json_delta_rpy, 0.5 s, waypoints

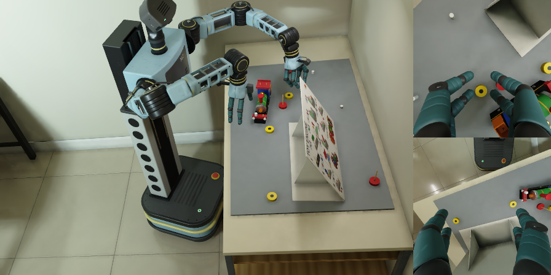R 433 -130 1075, 0 0 -100, 0 100 0, 112, tips 19 -66 131, 19 66 131, -19 66 131, -19 -66 131. L 558 264 900, 24 -16 -96, -43 -90 5, 27, tips 19 22 131, 19 -22 131, -19 -22 131, -19 22 131. Base. Camera 890 -1253 2213, -34 60 -72, 92 36 -13

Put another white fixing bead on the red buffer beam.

{"right": {"position": {"x": 0.0, "y": 0.1, "z": -0.2}, "rotation": {"roll": 0.0, "pitch": 0.1, "yaw": 0.0}}, "left": {"position": {"x": 33.6, "y": 44.6, "z": -56.7}, "rotation": {"roll": 0.8, "pitch": -4.1, "yaw": 10.8}, "thumb": {"thumb_x": 0.0, "thumb_y": -0.1, "thumb_z": 0.0}, "index": {"index_x": 0.0, "index_y": 0.3, "index_z": 0.0}, "middle": {"middle_x": 0.0, "middle_y": -0.2, "middle_z": 0.0}, "ring": {"ring_x": 0.0, "ring_y": 0.1, "ring_z": -0.1}}}
